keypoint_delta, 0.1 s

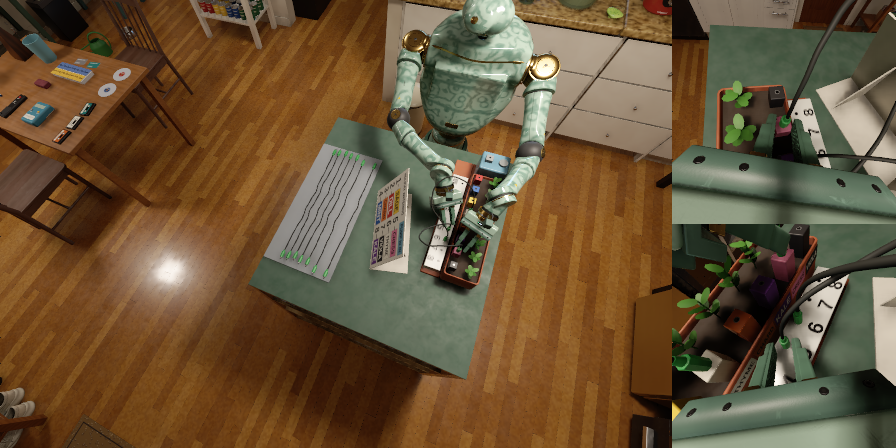R 342 1142 520, 17 70 -69, -97 0 -23, 22. L 358 1081 398, -50 69 -53, -73 0 69, 23. Base. Camera 2093, -8 90 42, 100 9 0

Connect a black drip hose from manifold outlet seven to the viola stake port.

R507470522501501500501501500 L504481504500499501500499501 B500500500
